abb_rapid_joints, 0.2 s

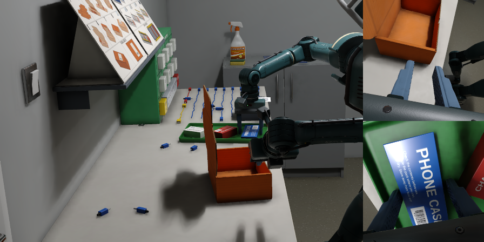R joints 84 85 -98 112 84 -77 -44, 366 -418 20, 0 0 -100, 95 -31 0, 68. L joints 87 66 -90 83 143 -76 -84, 480 268 155, -3 -81 -59, -100 4 -1, 29. Torso joints 377. Base. Camera 823 1620 667, -9 -96 -28, -99 11 -6
T_ROB_R: MoveAbsJ [83.8,84.8,-97.6,111.8,84.0,-77.4,-43.9], vmax, fine, tool0;
T_ROB_R: g_MoveTo 67.7;
T_ROB_L: MoveAbsJ [86.8,66.1,-90.1,83.0,142.8,-76.2,-84.3], vmax, fine, tool0;
T_ROB_L: g_MoveTo 29.4;
Set_torso [377.4];
Set_base [0.0,0.0,0.0];

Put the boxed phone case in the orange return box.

T_ROB_R: MoveAbsJ [83.8,84.9,-97.5,111.9,83.9,-77.3,-43.9], vmax, fine, tool0;
T_ROB_R: g_MoveTo 64.8;
